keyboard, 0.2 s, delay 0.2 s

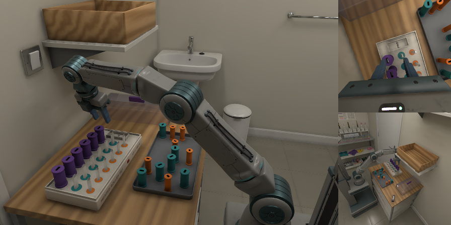R -245 470 848, 17 94 31, 88 0 -47, 46. Base. Camera 1450, 0 46 89, 100 -1 0

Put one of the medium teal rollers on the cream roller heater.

> d29 f13 s33 k3 q3 j1 x5
